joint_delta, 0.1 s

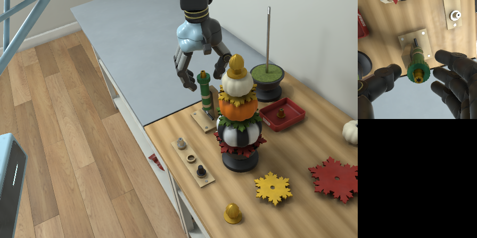R joints -9 49 42 95 -39 52 -110, 629 426 174, -1 0 -100, -100 8 1, 52, tips 0 -39 175, 30 36 178, 0 37 178, -30 36 178. Torso joints 544. Camera 479 -327 730, 5 73 -68, 97 -21 -15

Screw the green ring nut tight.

R529523551498454524291498t500501500i500497500m500498500r500498500
